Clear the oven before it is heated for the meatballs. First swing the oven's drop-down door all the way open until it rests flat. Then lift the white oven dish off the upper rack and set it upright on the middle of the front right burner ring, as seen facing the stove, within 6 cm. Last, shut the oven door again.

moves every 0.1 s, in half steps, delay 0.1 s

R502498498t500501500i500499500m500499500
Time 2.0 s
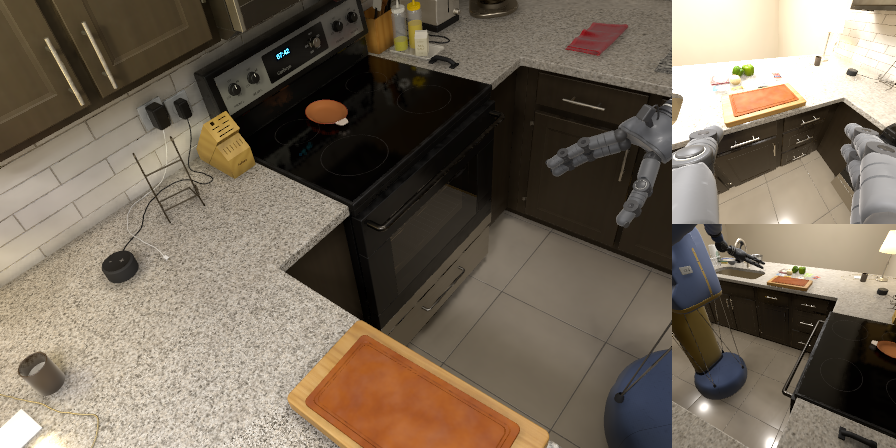C542 R593676448419549468463500593152t500408677i515590678m485590678e641586571

R487510507491508494500t500509500i500491500m500491500
R465526519477520486500t500512500i500488500m500488500
R446542536463530479500t500511499i500489499m500489499
R434552546454540473500t500509499i500490499m500490499
R431558553447544470500t500507500i500489500m500489500
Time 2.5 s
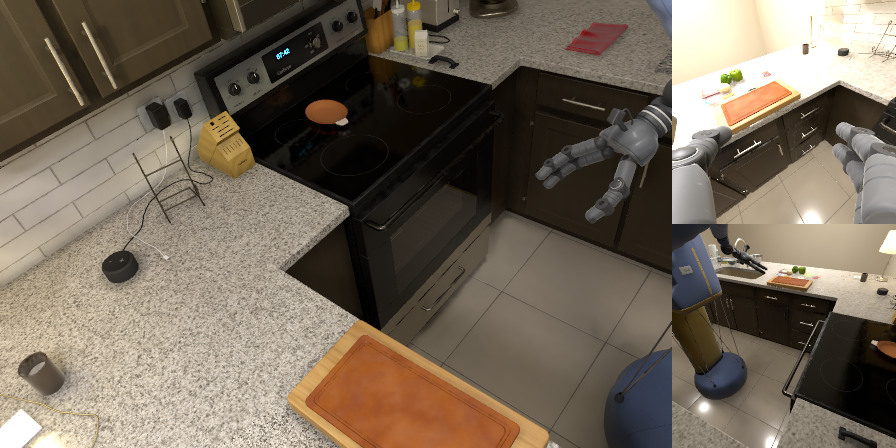C542 R584683454420553471481523595134t500421677i515577678m485577678e640595577

R432560555445546473500t500506500i500488500m500488500
R436560556446548474500t500506500i500488500m500488500e512606567
R438560558444548477500t500507500i500488500m500488500e517606562
R444558556445548481500t500508500i500488500m500488500e523610563
R447560558443550481500t500508500i500488500m500488500e526614558
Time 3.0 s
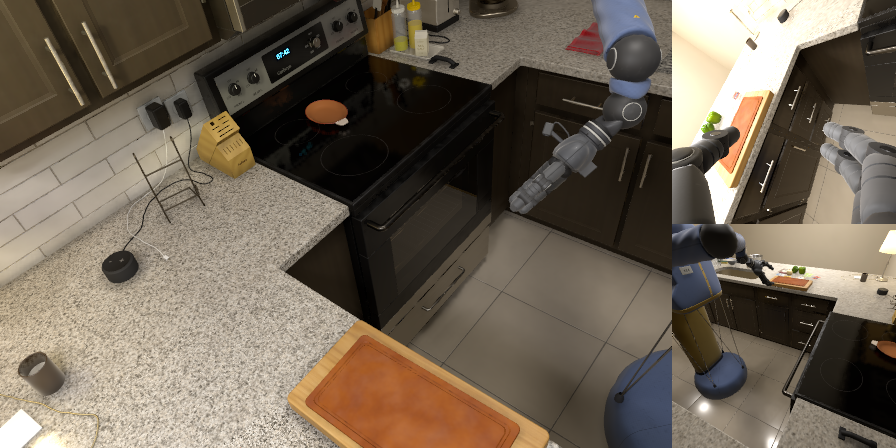C542 R566700470423559477531567568106t500431677i515559678m485559678e642623595

R451558559443550483500t500509500i500488500m500488500e529610553
R453558561444552485500t500509500i500489500m500489500
R457554560444552487500t500510500i500495500m500495500
R459552560445552489500t500509500i500495500m500495500
R464552561445552491500t500510500
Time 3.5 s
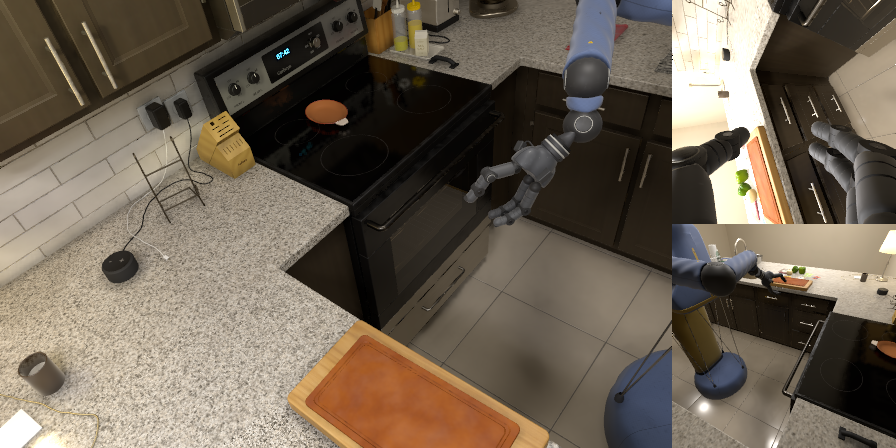C542 R553716487422560482560580503078t500445677i515545678m485545678e650652608

R467552560443554493500t500501500i500499500m500499500
R470548561443554493500t500509499i500492499m500492499
R472544561446552495500t500504500i500499500m500499500
R476544562446552495500t500505500e551592518
R480542561444554497500e551592512
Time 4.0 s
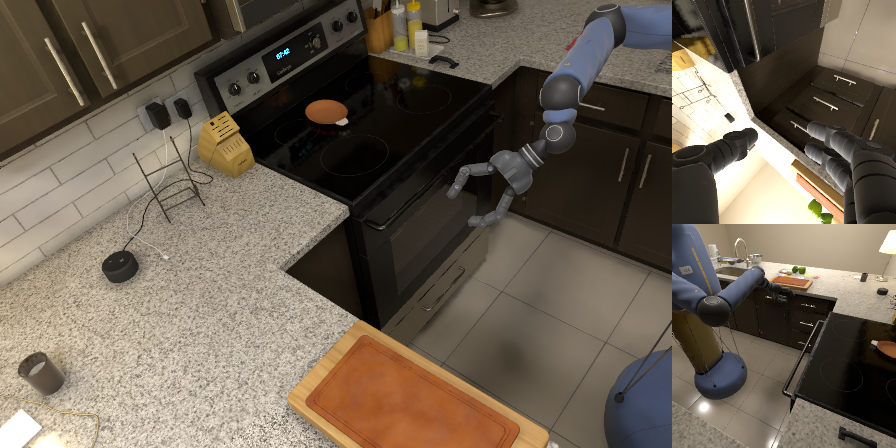C542 R544730505419558490550558435063t500455676i515540678m485540678e661680614

R482538561445554499500i500502500m500502500e550588504
R484538562445554499500
R487534564443554500500
R490532561443554502500
R493530563443554502500
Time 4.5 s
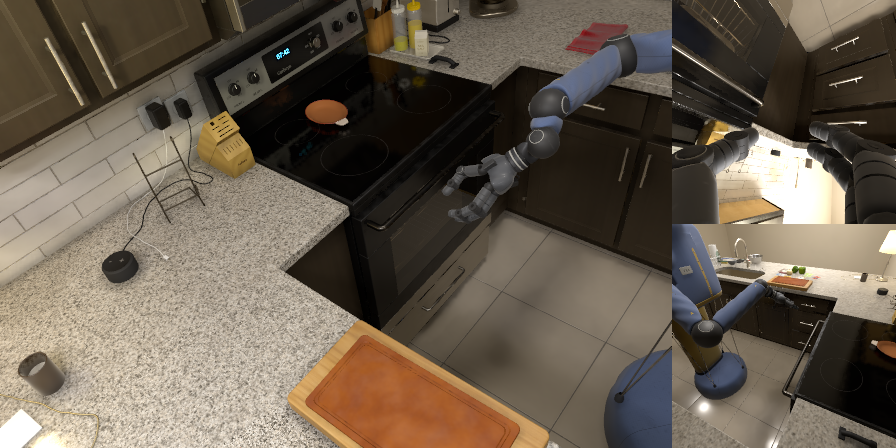C542 R540741524419558500507510401064t500456677i515542678m485542678e674704615

R496526560445552503500
R499524564444554504500e552576485
R501522563444554505500
R503520565444554507500
R507520564444554507500
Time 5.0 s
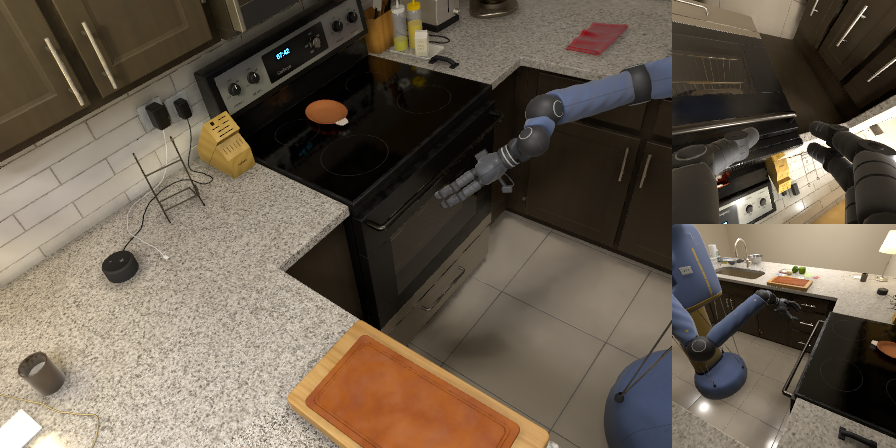C542 R539749542420559510459458419064t500456677i515542678m485542678e688727610

R509516563445552509500
R511514563445552509500e552568465
R515512562445552511500e549564461
R519510563445554511500e548566455
R523508563446554513500
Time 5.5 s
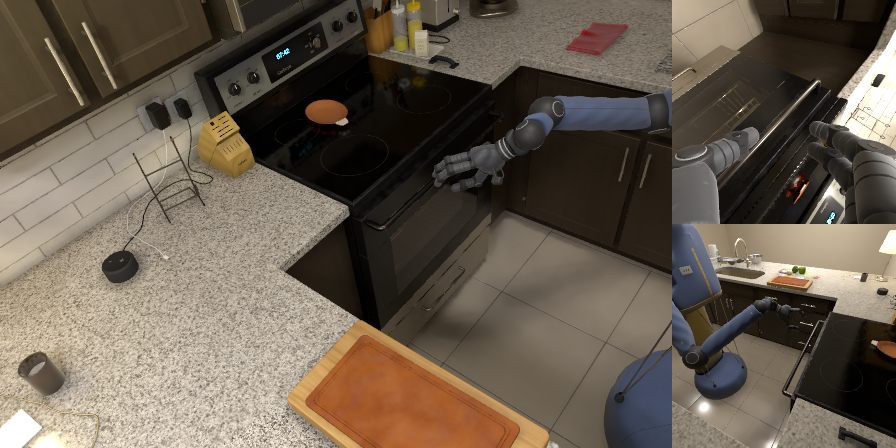C542 R543754561422560517438425479064t500456677i515542678m485542678e702747600

R525504562446554513500
R526502556451550512500
R522500547459544510500
R514498530475530507500
R506496509491512504500
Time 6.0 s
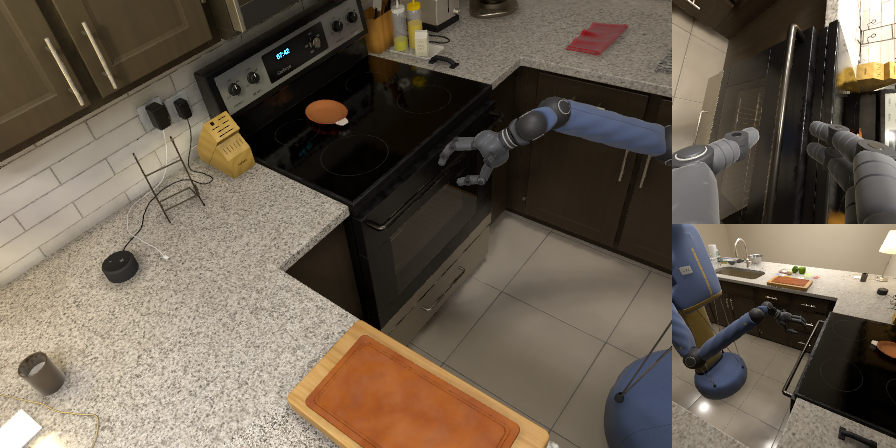C542 R549756576424561523449423538064t500456677i515542678m485542678e711765582

Re505492515
hold
hold
R499498496
hold
hold
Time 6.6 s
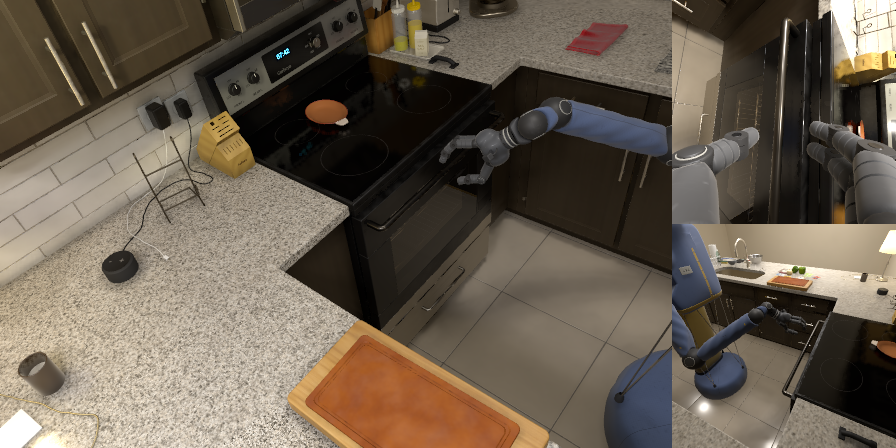C542 R550756578425561525452424543064t500456677i515542678m485542678e712766582

R499494494
R498494492
hold
hold
hold
R484516501t500507500i500493500m500493500
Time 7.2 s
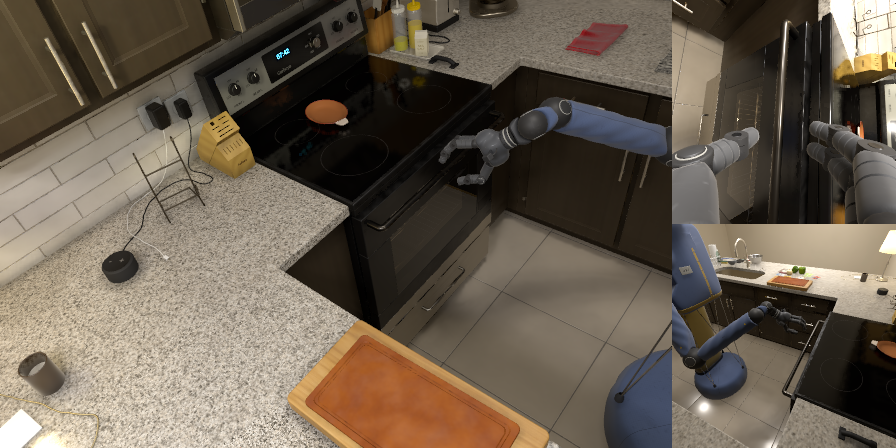C542 R550755577425561525452424543064t500456677i515542678m485542678e712766581

R468534503t500512500i500488500m500488500
R458546507500502500500t500512500i500488500m500488500
R453550508t500508498i500494499m500494499
R453548508t500503500i500498500m500498500
R457540509t500507498i500495499m500495499
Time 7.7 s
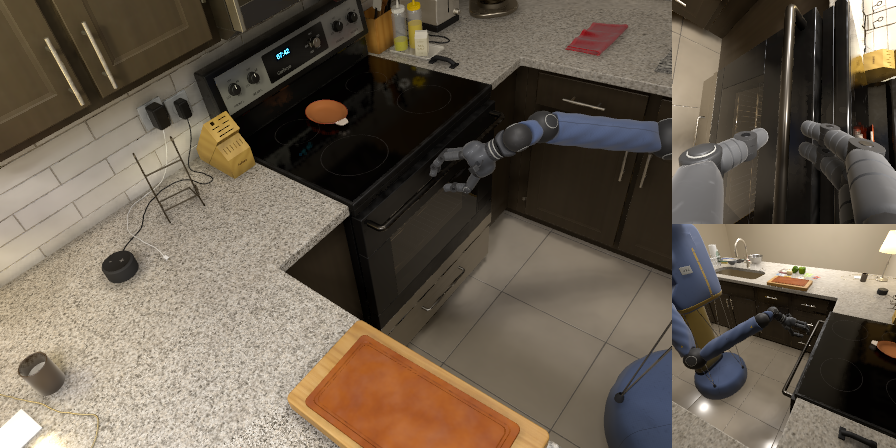C542 R540766579425561525452424544040t500468676i515531678m485531678e709762585

R463532508t500515496i500488497m500488497e480482514
R467524509t500502500i500498500m500498500e482484512
R473518508t500494502i500503501m500503501e484490503
R480516504t500497503i500501502m500500502e487496499
R486504503t500502500i500499500m500499500e490496500
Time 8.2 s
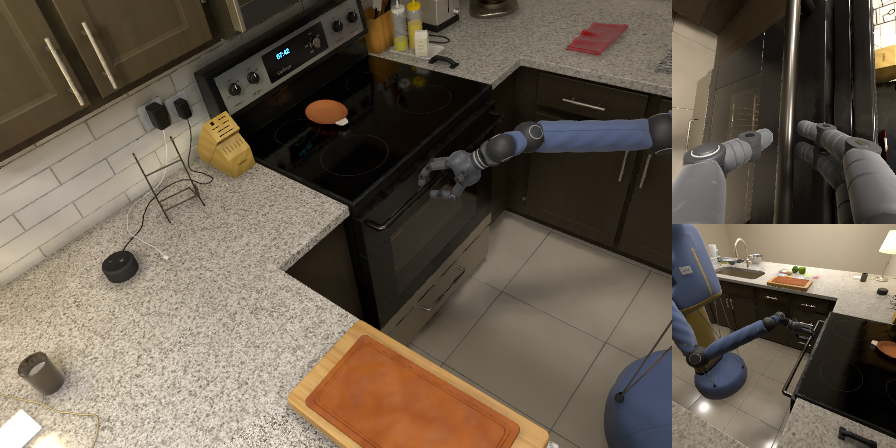C542 R531774582425561525453424544033t500472676i515527677m485527677e704758588

R490498502t500514496i500490498m500491498e492498500
Rt500501500i500499500m500499500e496498499
Rt500509497i500493498m500492498
Rt500512496i500490497m500489497
Rt500521491i500483494m500482494
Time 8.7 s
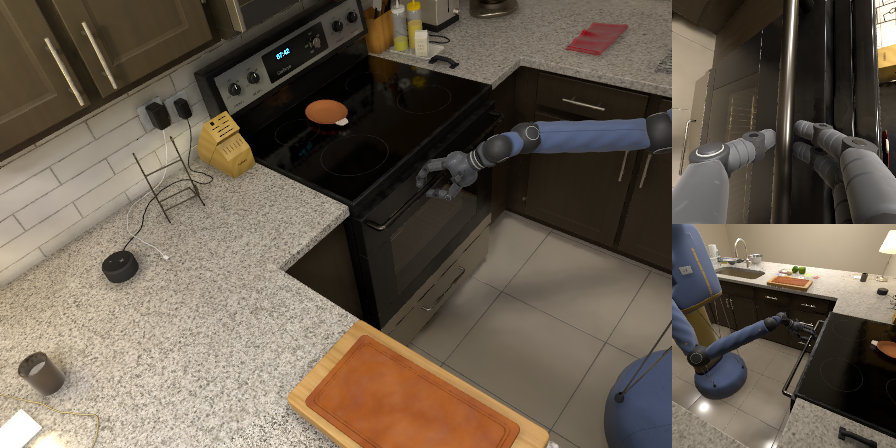C542 R529775583425561525453424544018t500481674i515521676m485520676e702757588

Rt500524488i500480492m500482493
Rt500523489m500485494
R503494495t500524488i500478492m500485494
R514496487502500502500
R525500474505500503500m500484494
R546504456505500505500t500523489i500476491m500483493
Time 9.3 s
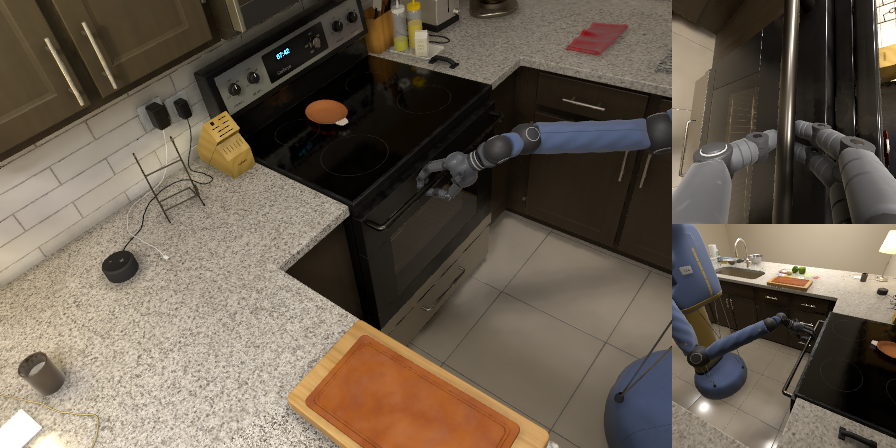C542 R529775582425561525453424544011t500484674i515520676m485515675e703757588

R567510437505500505500
R580518424507498505500i500477491m500481492e561502526
R587524419509498506500e558492535
R585528419507500507500e548488535
R583534419507500507500
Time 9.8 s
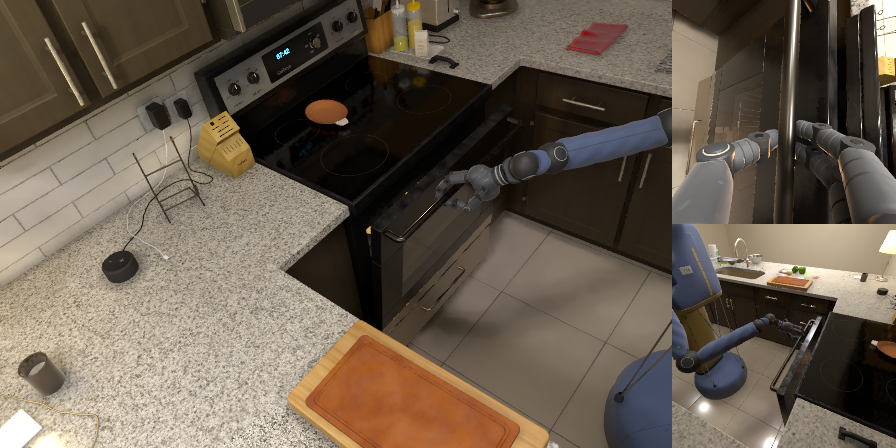C542 R542778570422555528457419540011t500485674i515521677m485516676e716757595

R580538422507500507500t500525487i500475491m500481492
R580540424507500507500
R581546426507500507500e509506494
R579550427509500506500e506518480
R575552429509500506500e511532463
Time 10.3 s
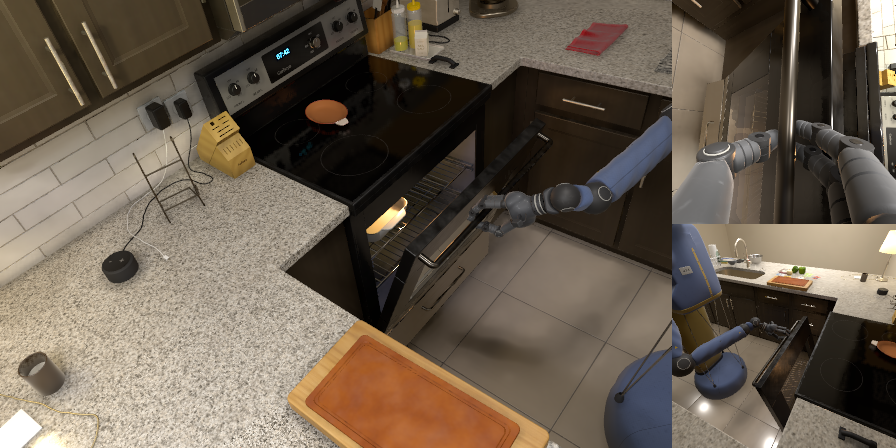C542 R564789550417547531464413534008t500486674i515520677m485513676e722756598

R575556429507502507500e518544451
R572560434508502509500m500485493e526546446
R570564434510500508500e531548443
R569566437509500506500e533546442
R567570437507502507500t500525486i500475490m500484493e533544440
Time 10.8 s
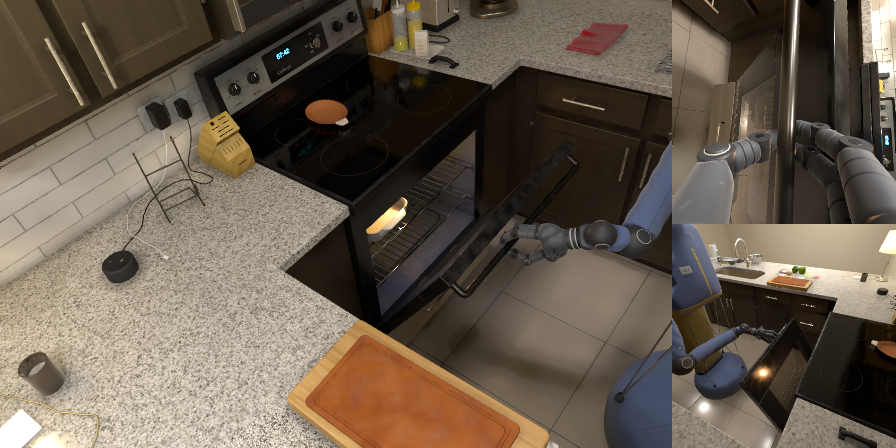C542 R582805533414538534471409528007t500487674i515519677m485512676e727766587

R563572440507502507500e531538441
R564576442509500506500e531536443
R557574447507500507500e527534445
R551570451507500507500m500487494
R544560458505500505500e544532438
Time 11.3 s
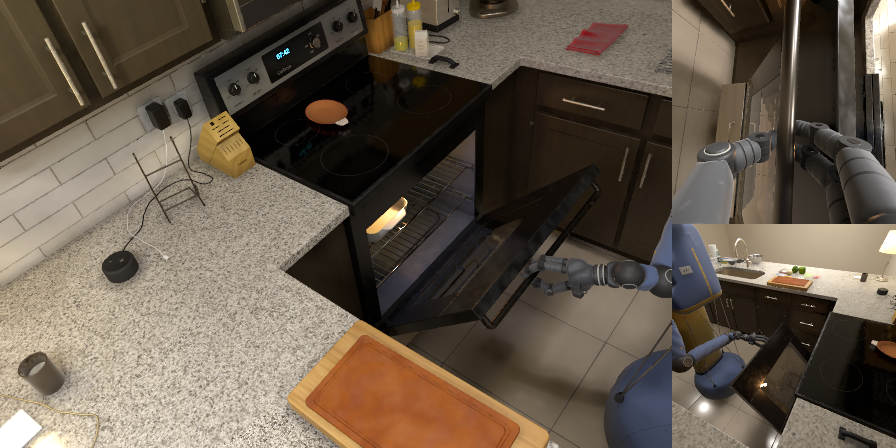C542 R596823521412531537476405522005t500487674i515518677m485510675e735776572

R537552464505500503500t500519490i500482493m500491496e563534432
R532544469505500503500t500507497i500494498m500497499e564530434
R525532474t500499500i500501500m500501500e553522448
R517516482t500498500i500503500m500503500e532512469
R510504488t500498499i500504500m500504500
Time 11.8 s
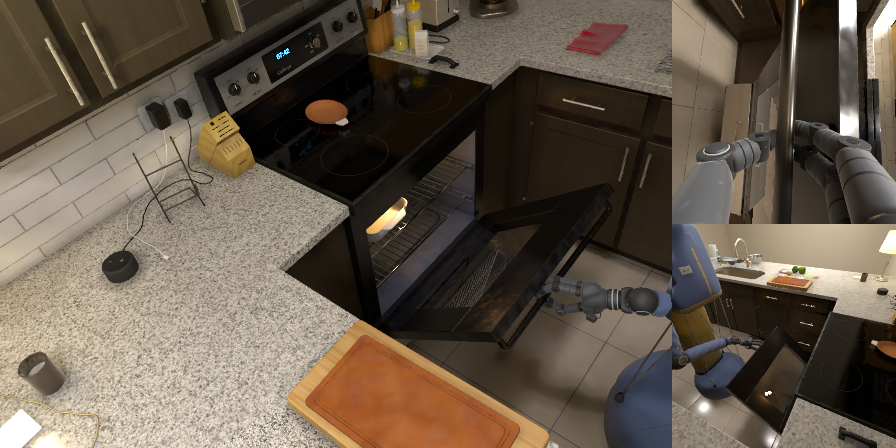C542 R604839513411524539481403518005t500485675i515517677m485509675e747784555

Rt500499499i500505500m500505500
Rt500495499i500506500m500511501
Rt500493500m500511502
Rt500492501i500504501m500510502
Rt500495501i500503501m500508502
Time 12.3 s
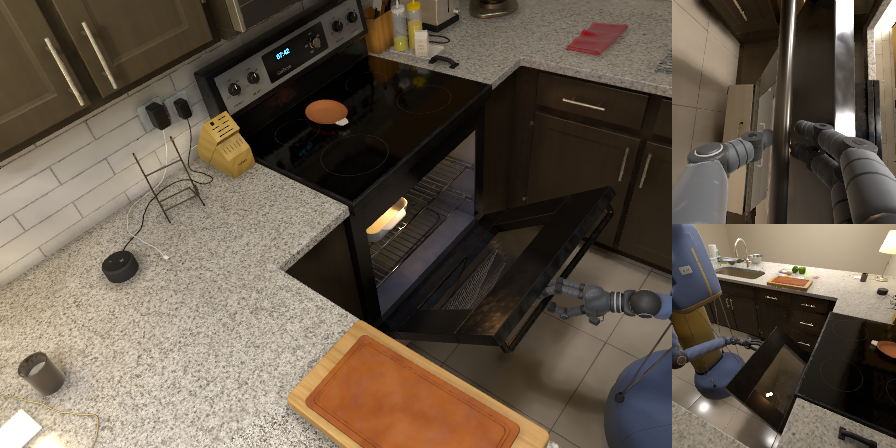C542 R606840511411525538481403518023t500476675i515524677m485518676e749784554

R517492492t500499501i500503501m500509502e527502490
R543484481m500510503e561506477
R550464475498498492500m500510502
R530440477498496480500i500499500m500502500
R505422487496494470500i500499500m500498499
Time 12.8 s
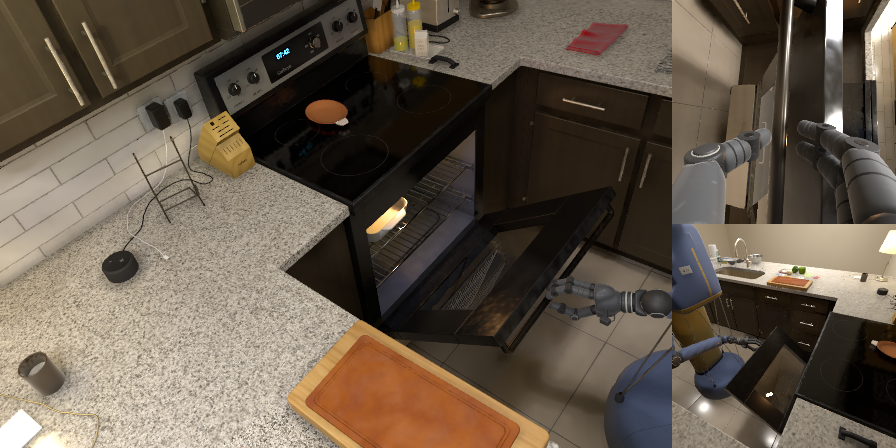C542 R613836508411527538479404518033t500472676i515527678m485529679e758785551

R490416490495494464500e490494519
R481418498495494464500m500499500e470498512
R475418505493494465500e455502501
R463422518491496465500e440502498
R449426531489496466500e437508474
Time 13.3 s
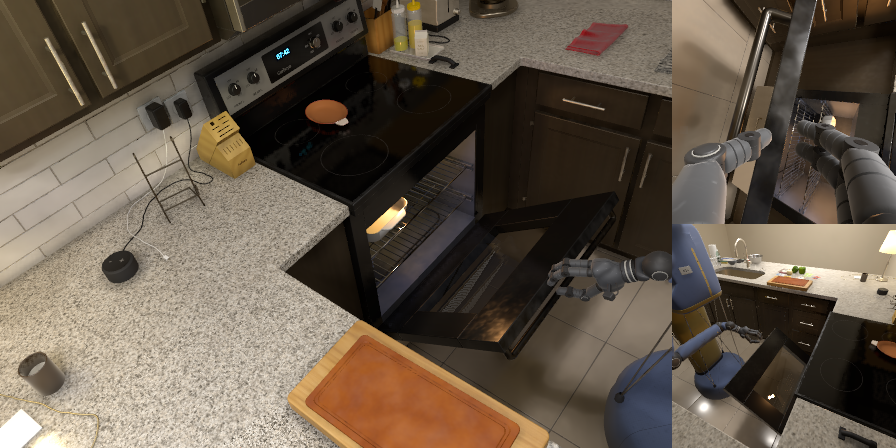C542 R611816507422555531449416521031t500472676i515526678m485526678e755784555

R447436538489496468500e438512458
R452448536490496471500e431512455
R456458536493498477500e409502466
R459482529495500485500e448508456
R462510524e510516439
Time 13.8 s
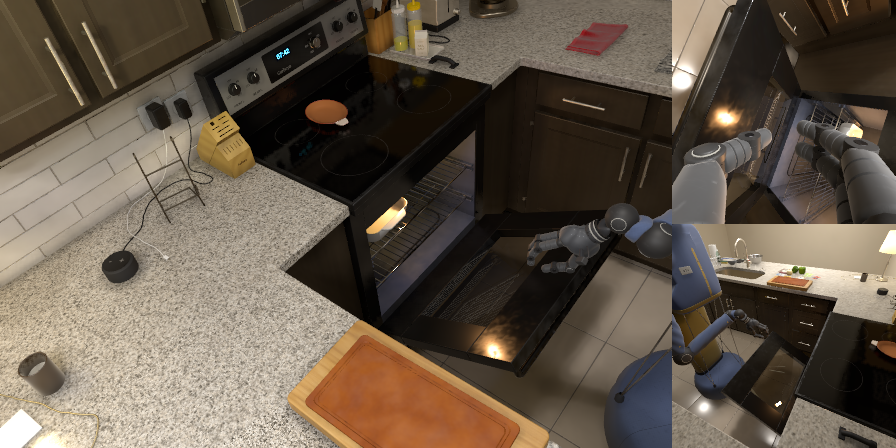C542 R599801516439576522428436526031t500472676i515526678m485526678e737786547

R468526525e542520428
R471528526e546520409
R470532525500500500500e542520395
R482538514500500502500e540514408
R500544498
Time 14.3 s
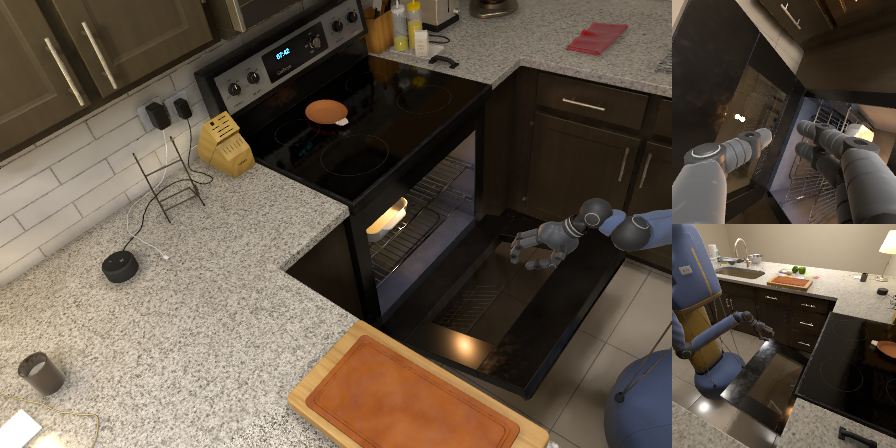C542 R590807524443580520425439527031t500472676i515526678m485526678e742791527

R519554482503498504500
R532564467501496506500
R539572461501496506500
R542574457501496506500
R541576459503496505500
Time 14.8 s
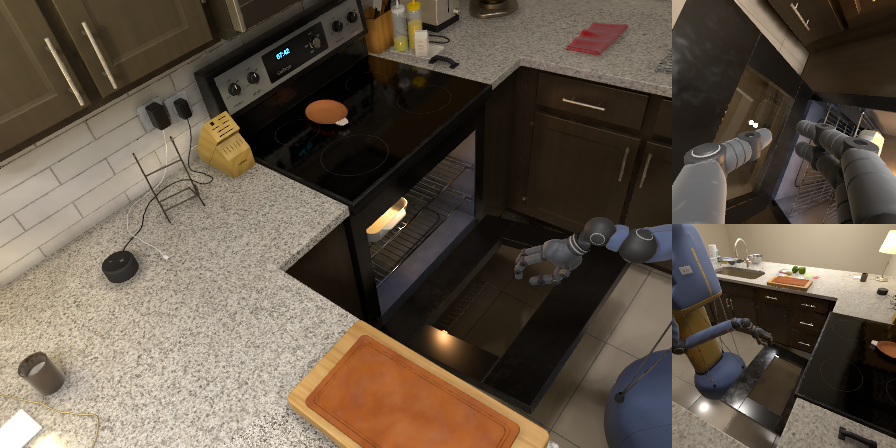C542 R595823520441578519426438525031t500472676i515526678m485526678e757792511

R541578461501496504500
R537580464501496504500
R536580466501494504500
R534582466501494504500e543492501
R531584471501494504500
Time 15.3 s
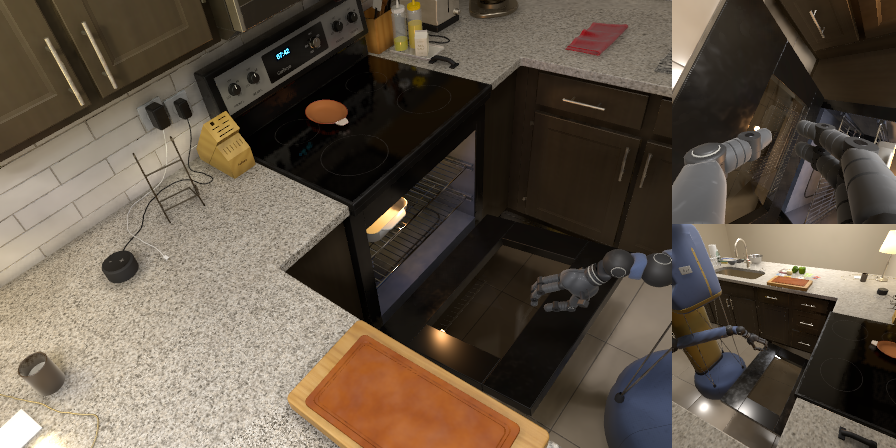C542 R605845510437576518427435521031t500472676i515526678m485526678e773790505

R527586474501494504500
R526586476501496504500
R524588477501496504500
R522588479501494504500
R519586484501494504500
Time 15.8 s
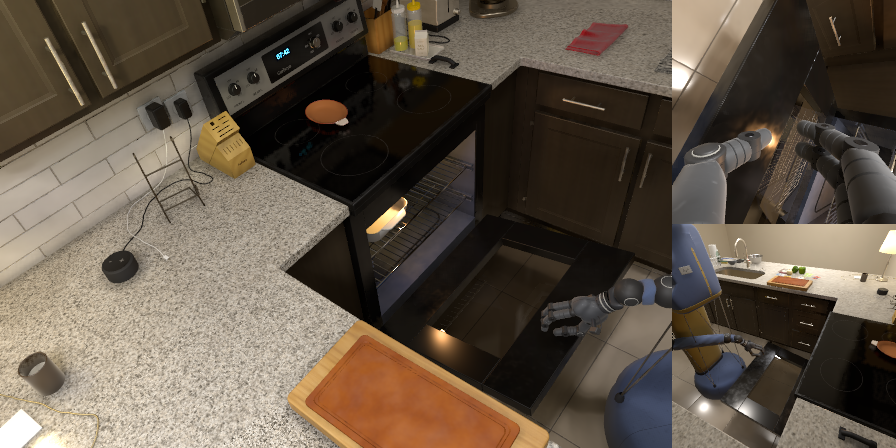C542 R612866503434574517428432518031t500472676i515526678m485526678e779789504

R516580487501496504500
R514578489500496502500e489504508
R509564492500496502500t500495502
R505548497
R504534497500498500500t500496501
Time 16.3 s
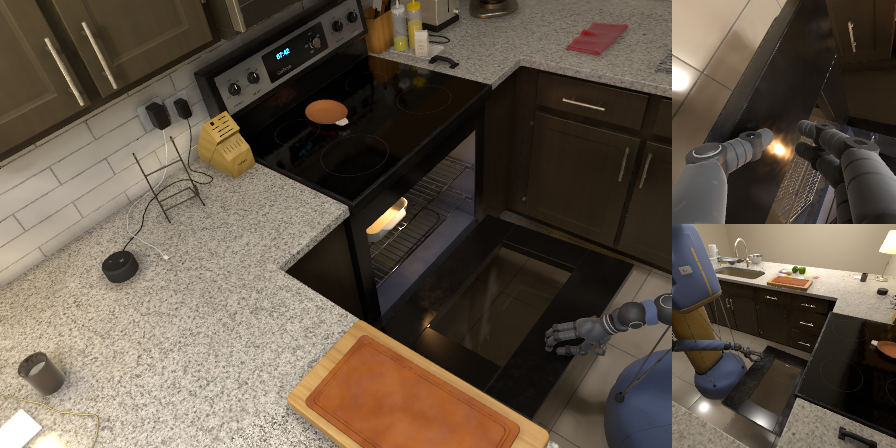C542 R616890499431571514430430514029t500474676i515526678m485526678e777789505

R502520498500498500500
R500510498
R500506498t500492502
Rt500490503
Rt500489503i500501500
R488494511500496500500t500483503i500505500m500504500
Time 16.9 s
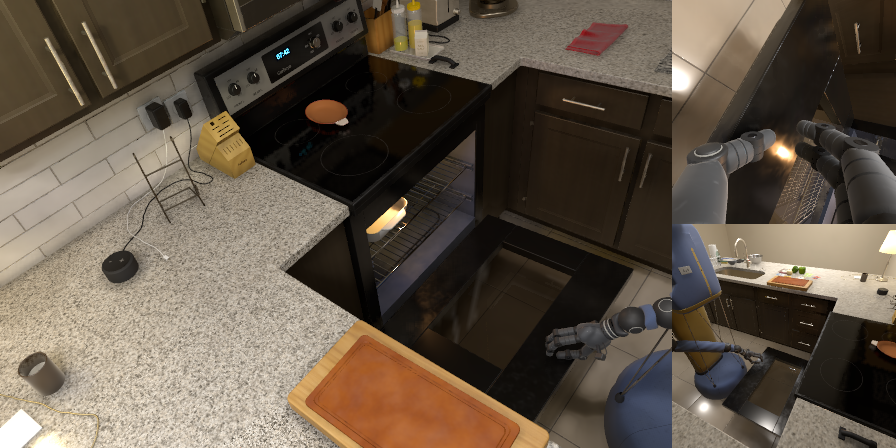C542 R617894499431571513430430513026t500478675i515526678m485526678e775790505

R469478529500490498500t500481504
R449462549499484496500t500482503m500504500
R437450562499478494500t500488502
R432442565501476494500t500501500
R430438568501476494500t500508499
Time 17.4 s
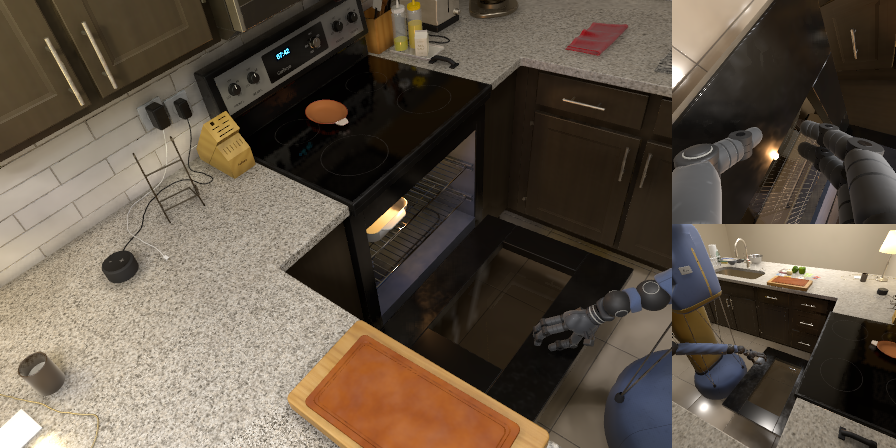C542 R610889506432572507428431507048t500459678i515530678m485530678e771790516

R430438568499480494500t500510498e445496581
R431438563499486496500
R431440559500496500500
R429440560501508504500
R428442558501518506500
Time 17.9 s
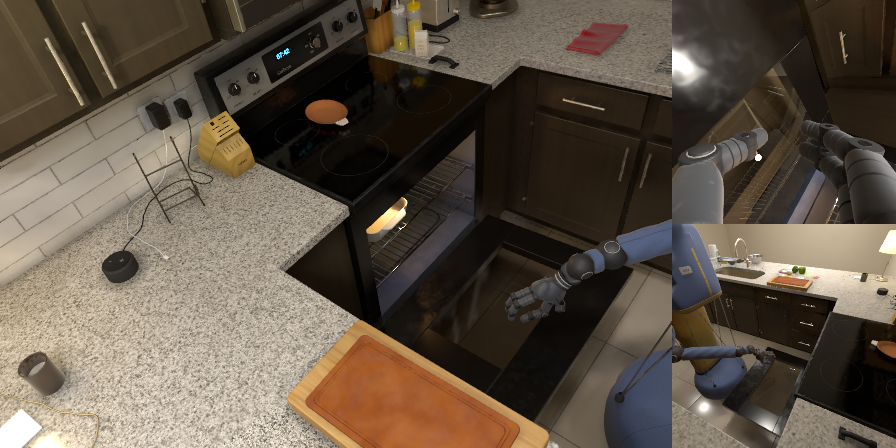C542 R589872525434575497425434495041t500467676i515531678m485530678e757790533

R430442555504524507500
R428442556504526509500
R429444553504526509500
R430444555504526509500
R429442553504528509500
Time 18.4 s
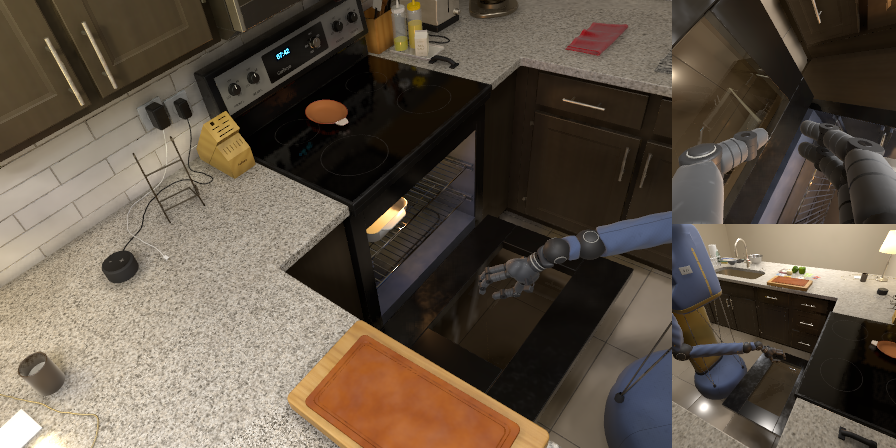C542 R572859540431571510429430507041t500468676i515531678m485530678e743790532

R429442553504528509500e432494496
R427440554504528509500e424490499
R429442553504528509500
R430444555504528509500
R429442553504528509500
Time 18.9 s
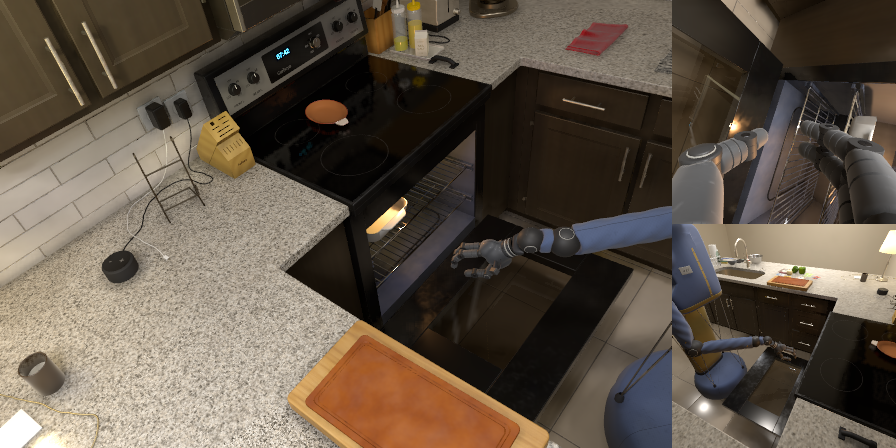C542 R550842557430564530440424524041t500468676i515531678m485530678e724788530

R427442554504526509500
R428446556506524509500
R426452558506522509500e404466508
R424460559508518511500e404462512
R422466559508514511500e411460512
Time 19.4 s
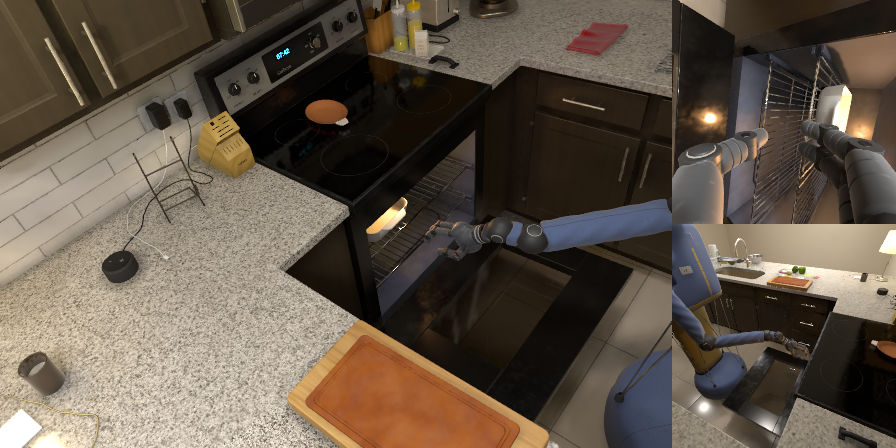C542 R531829574433557548453418533040t500468676i515531678m485530678e701782530

R430474555508510511500e419460513
R439478549508506509500
R449484539508504509500
R457486531507504507500
R473490520
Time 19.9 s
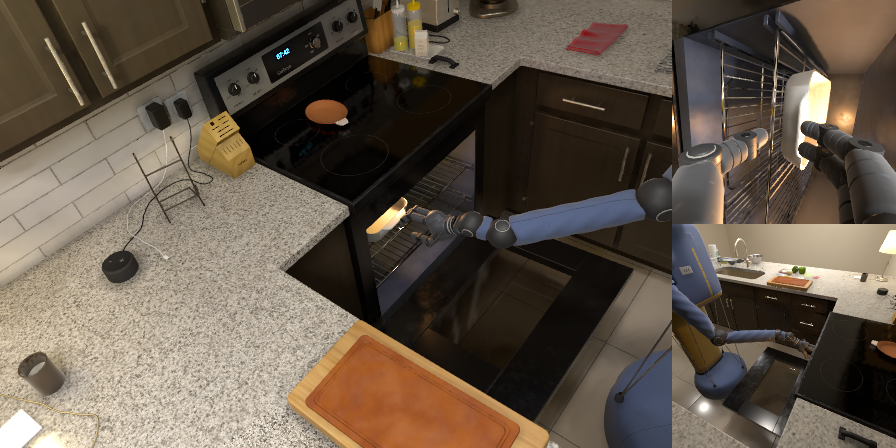C542 R514823588433549556463413532040t500468676i515531678m485530678e680771533

hold
R500496500500500502500
hold
hold
R492502510
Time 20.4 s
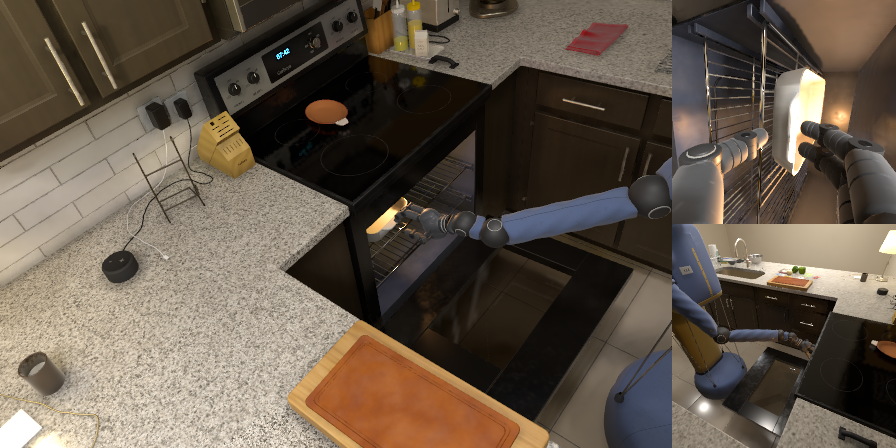C542 R509821591433545558466411530040t500468676i515531678m485530678e676769533

R479506525
R470508533500502500500
R468508533
R469502527
R474500524i500499500
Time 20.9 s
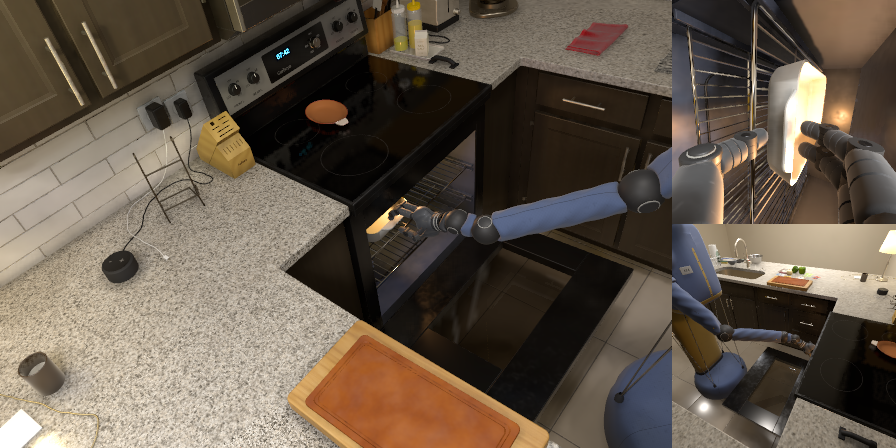C542 R503824598433545559466411530040t500468676i515531678m485530678e668763535

R479502519t500505500i500495500m500495500
R483508516
R490512510i500495500
R493508507t500498500i500495500m500495500e476476513
R495506505i500495500m500495500e481478516
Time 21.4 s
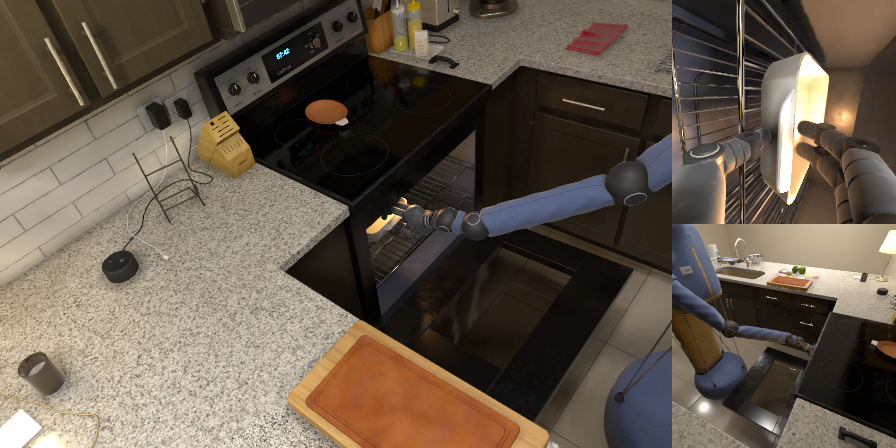C542 R498826603433545559466411530032t500472676i515527678m485527678e660756536

R499506504502500500500i500495500e486484513
R502504502i500495500m500495500
R504502499i500495500m500495500
R504502499t500498501i500495500
R504504497i500495500m500495500
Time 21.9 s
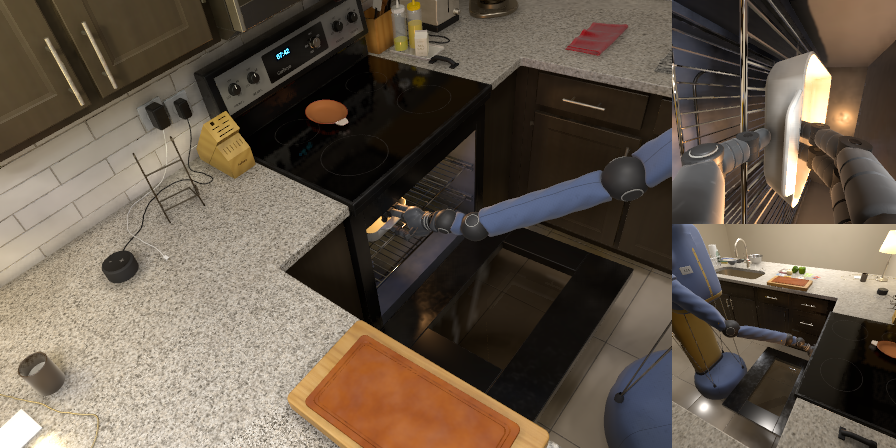C542 R497828603433545559466411530025t500472676i515519678m485519678e658754539

R504504497i500495500m500495500
Ri500495500m500495500
Rt500504499i500495498m500496498
R504502499t500516495i500487494m500488494
Rt500526489i500479489m500480490
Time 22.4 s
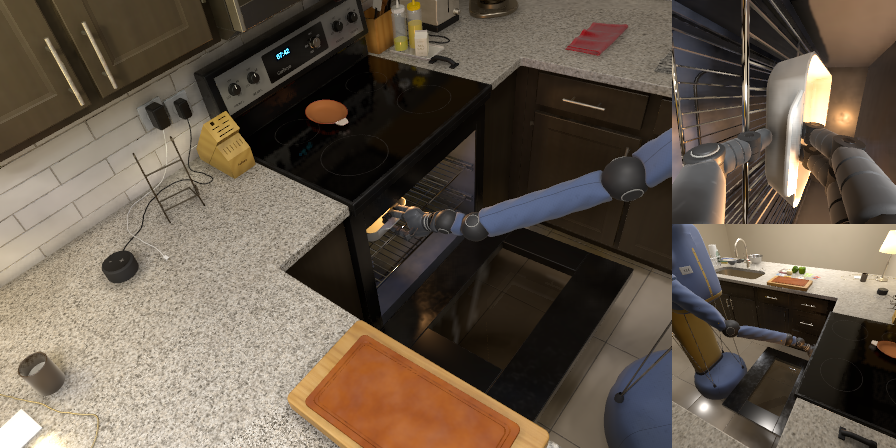C542 R497828603433545559466411530018t500473675i515514679m485515678e658754539

Rt500526489i500478489m500478490
Rt500526489i500477490m500478490
Rt500525489
R504496497505500505500i500478490
R504492497508500509500
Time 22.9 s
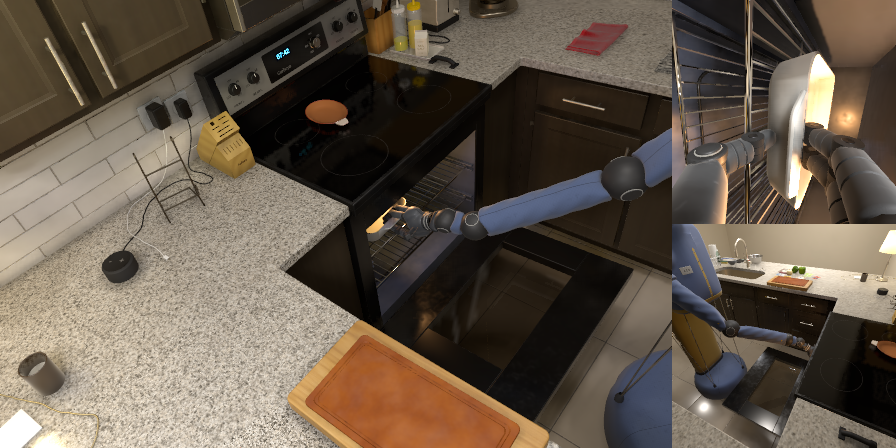C542 R497829603434547558464412531011t500478674i515512677m485513677e659754539

R504490497511500512500
R504484497513500516500
R501478496513500516500
R502470498514502518500
R500464498514502518500
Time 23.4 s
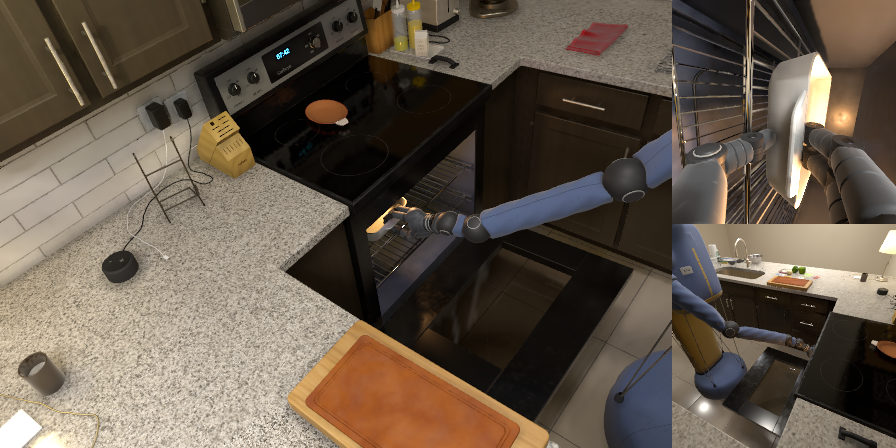C542 R498829603432544559467410529013t500478674i515512678m485513677e660756539

R499462496
R501464494
R503476495513500514500
hold
hold
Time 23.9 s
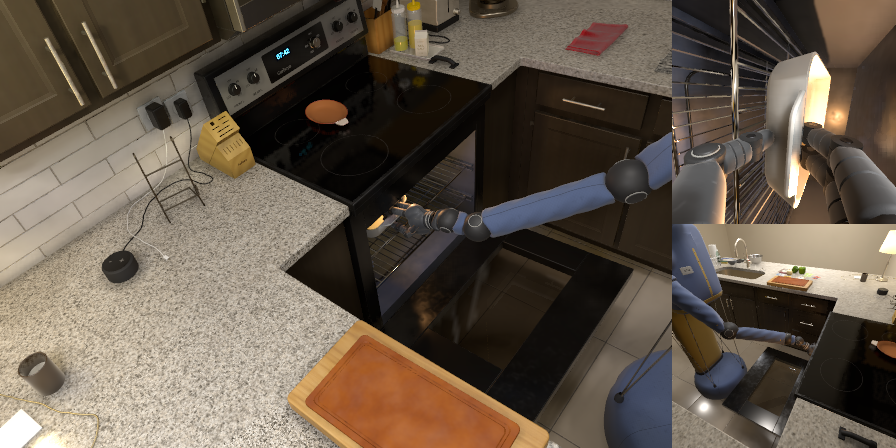C542 R497823603432541560469409527013t500476674i515511678m485511677e662757539

hold
R502488500514500518500
R509488494516500519500
R529486474513500516500
R551484453508500511500
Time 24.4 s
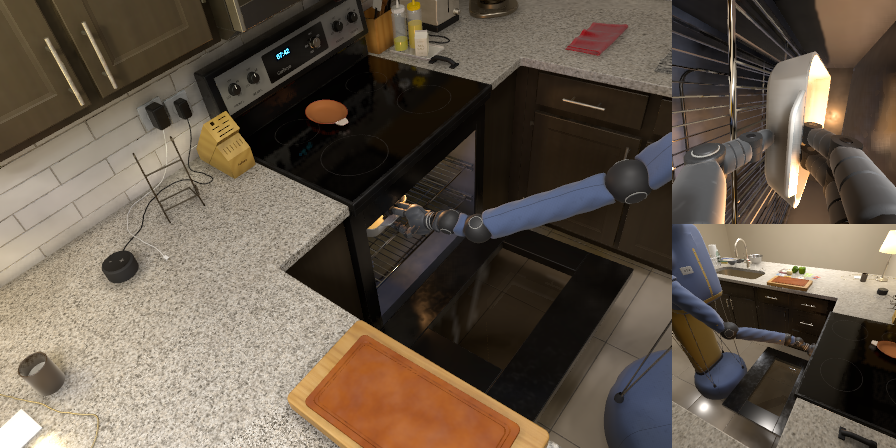C542 R498823603431538561471408525013t500476674i515511678m485511677e663758539

R571482438506498509500e585558497
R582482432508494511500e600562502
R588484433509490512500
R591484434509486512500
R593482434511484512500
